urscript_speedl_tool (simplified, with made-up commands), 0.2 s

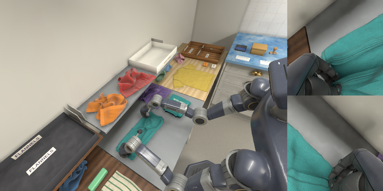R -52 936 681, 11 99 -5, -88 12 46, 0, tips 16 45 122, 21 57 126, 4 54 124, -12 51 122, -28 53 109. L -170 944 396, 17 98 -8, 87 -19 -45, 0, tips 16 -44 122, 21 -58 125, 4 -56 124, -12 -52 122, -28 -54 110. Base. Camera 978, -6 71 70, 100 8 0

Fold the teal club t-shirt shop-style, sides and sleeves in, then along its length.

right: speedl(in_tool([-0.014, 0.031, -0.001, -0.05, 0.04, 0.00]), a=5)
right: rq_move(255)
right: set_thumb([0.000, 0.000, 0.000])
right: set_index([0.000, 0.000, 0.000])
right: set_middle([0.000, 0.000, 0.000])
right: set_ring([0.000, 0.000, 0.000])
right: set_little([0.000, 0.000, 0.000])
left: speedl(in_tool([-0.002, -0.011, -0.002, -0.05, -0.02, -0.01]), a=5)
left: rq_move(255)
left: set_thumb([0.000, 0.000, 0.000])
left: set_index([0.000, 0.000, 0.000])
left: set_middle([0.000, 0.000, 0.000])
left: set_ring([0.000, 0.000, 0.000])
left: set_little([0.000, 0.000, 0.000])
set_base([0.000, 0.000, 0.00])
